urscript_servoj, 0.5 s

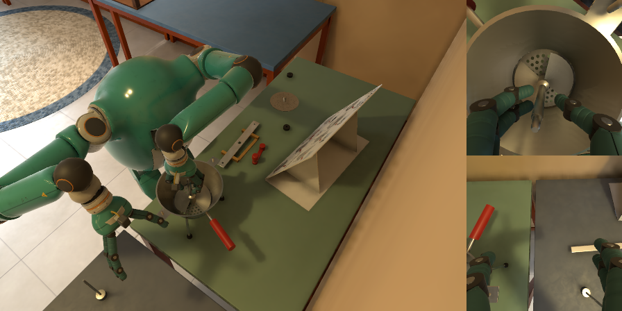R joints 74 94 -17 113 95 -91 121, 497 -335 248, 51 11 -85, 21 -98 0, 126, tips 0 -75 146, 12 74 147, -12 74 147. L joints 138 23 -85 87 -63 86 -49, 379 -118 144, 2 6 -100, -77 -64 -5, 27, tips 0 22 145, 12 -22 147, -12 -22 147. Torso joints 426. Base. Camera 876 -375 967, -46 42 -78, 69 72 -2
servoj([1.2985, 1.6384, -0.2909, 1.9783, 1.6508, -1.5835, 2.1188]) # right
rq_move(0) # right
set_thumb([0.000, -0.075, 0.146]) # right
set_index([0.012, 0.074, 0.147]) # right
set_middle([-0.012, 0.074, 0.147]) # right
servoj([2.4041, 0.4033, -1.4832, 1.5235, -1.1075, 1.4973, -0.8579]) # left
rq_move(201) # left
set_thumb([0.000, 0.022, 0.145]) # left
set_index([0.012, -0.022, 0.147]) # left
set_middle([-0.012, -0.022, 0.147]) # left
set_torso([0.426])
set_base([0.000, 0.000, 0.0000])

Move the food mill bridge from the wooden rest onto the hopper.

servoj([2.4377, 0.4218, -1.4504, 1.4987, -1.0740, 1.5495, -0.8751]) # left
rq_move(181) # left
set_thumb([0.000, 0.029, 0.145]) # left
set_index([0.012, -0.028, 0.147]) # left
set_middle([-0.012, -0.028, 0.147]) # left
